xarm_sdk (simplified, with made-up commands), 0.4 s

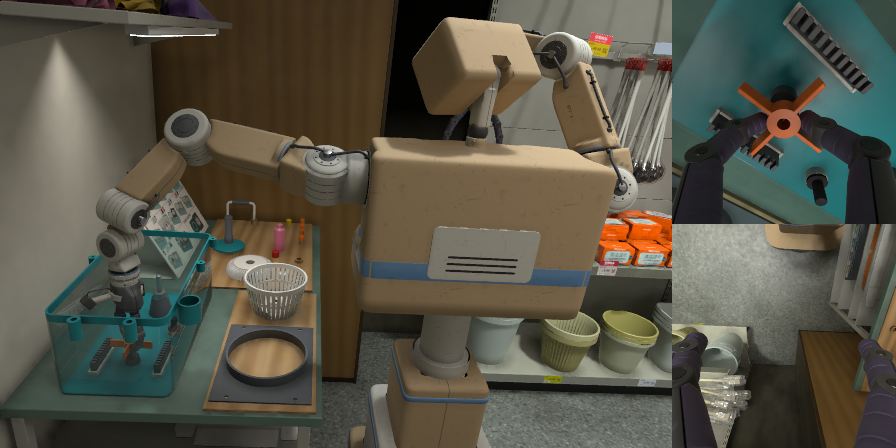R 390 -119 474, 0 0 -100, 0 100 0, 126, tips 0 -74 146, 0 74 147. L 25 681 59, 0 -1 -100, 73 68 -1, 23, tips 0 20 146, 0 -20 147. Base. Camera -874 323 711, 93 -7 -37, -4 -100 7
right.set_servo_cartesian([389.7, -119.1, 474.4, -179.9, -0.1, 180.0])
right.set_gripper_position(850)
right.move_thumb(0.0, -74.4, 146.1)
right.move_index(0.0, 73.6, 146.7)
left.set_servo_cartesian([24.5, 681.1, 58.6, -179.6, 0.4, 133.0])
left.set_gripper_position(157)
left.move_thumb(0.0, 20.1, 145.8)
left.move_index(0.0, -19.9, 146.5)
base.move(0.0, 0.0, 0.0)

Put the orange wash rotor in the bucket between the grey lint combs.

right.set_servo_cartesian([389.8, -119.0, 474.3, -179.8, -0.2, 180.0])
left.set_servo_cartesian([24.8, 681.3, 47.6, -179.6, 0.4, 133.0])
left.set_gripper_position(56)
left.move_thumb(0.0, 13.6, 143.8)
left.move_index(0.0, -10.7, 143.5)
base.move(-0.1, 0.0, 0.0)
